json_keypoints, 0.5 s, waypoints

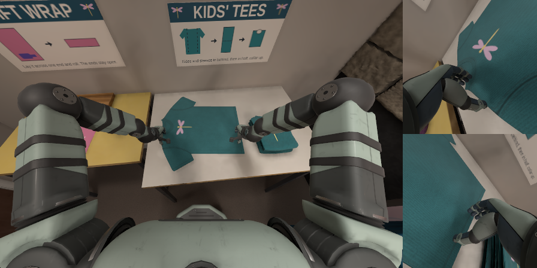R 537 -205 36, 1 1 -100, 100 -1 1, 59, tips 13 4 105, 17 75 105, 3 76 105, -10 76 102. L 531 218 32, -1 0 -100, -100 1 1, 60, tips 13 -3 105, 17 -75 105, 4 -76 105, -10 -76 102. Base. Head 0 56. Camera 126 0 678, 56 0 -83, 0 -100 0
{"right": {"points": [535.3, -207.2, 156.4, 497.1, -205.2, 36.0, 576.2, -205.7, 36.8], "thumb": [12.5, 3.7, 104.8], "index": [17.5, 75.0, 105.2], "middle": [3.5, 75.7, 105.3], "ring": [-10.3, 76.2, 102.2]}, "left": {"points": [531.6, 218.0, 151.8, 490.9, 218.9, 32.1, 570.5, 217.9, 31.6], "thumb": [12.7, -3.3, 104.7], "index": [17.2, -75.2, 104.9], "middle": [3.5, -75.7, 105.2], "ring": [-10.2, -76.3, 102.0]}, "base": [0.0, 0.0, 0.000], "head": [0.000, 0.979]}

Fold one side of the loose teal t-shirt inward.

{"right": {"points": [532.7, -210.9, 135.8, 494.0, -208.9, 15.4, 573.9, -209.4, 16.2], "thumb": [12.7, 3.4, 104.8], "index": [17.4, 75.1, 105.1], "middle": [3.5, 76.1, 105.4], "ring": [-10.3, 75.7, 102.2]}, "left": {"points": [533.0, 215.5, 132.6, 492.5, 216.2, 12.9, 571.7, 215.3, 12.3], "thumb": [12.4, -3.0, 104.7], "index": [17.2, -75.6, 105.6], "middle": [3.6, -75.8, 105.2], "ring": [-10.3, -76.1, 102.0]}}
